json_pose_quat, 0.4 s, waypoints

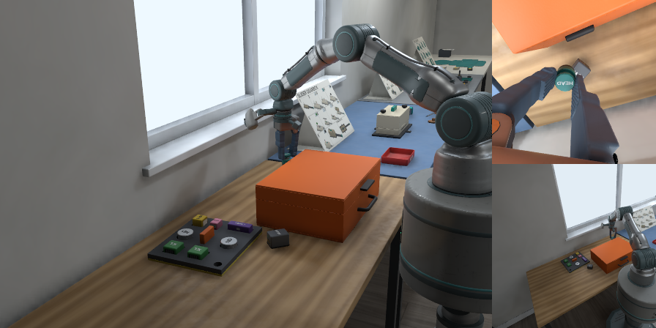R 713 -195 115, 1 1 -100, 48 88 1, 30. Base. Camera -247 1276 685, 58 -75 -32, -80 -60 -3
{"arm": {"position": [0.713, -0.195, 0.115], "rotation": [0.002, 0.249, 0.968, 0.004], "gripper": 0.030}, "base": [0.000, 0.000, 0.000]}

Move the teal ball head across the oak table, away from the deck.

{"arm": {"position": [0.650, -0.314, 0.100], "rotation": [0.004, 0.399, 0.917, 0.006], "gripper": 0.000}}
